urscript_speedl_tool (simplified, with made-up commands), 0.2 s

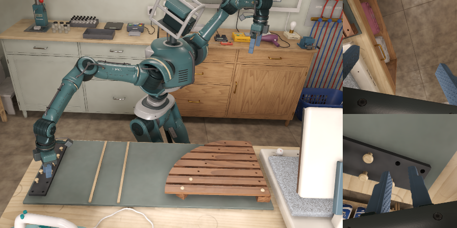R -449 871 868, -10 99 -7, 57 0 -82, 25. L 430 501 1388, 0 100 0, 48 0 88, 110. Base. Camera 952, 3 55 84, 100 -5 0

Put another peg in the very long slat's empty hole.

right: speedl(in_tool([-0.112, -0.077, 0.061, 0.08, -0.01, 0.34]), a=5)
right: rq_move(198)
left: speedl(in_tool([0.000, 0.000, 0.000, 0.00, 0.00, 0.00]), a=5)
left: rq_move(0)
set_base([0.000, 0.000, 0.00])
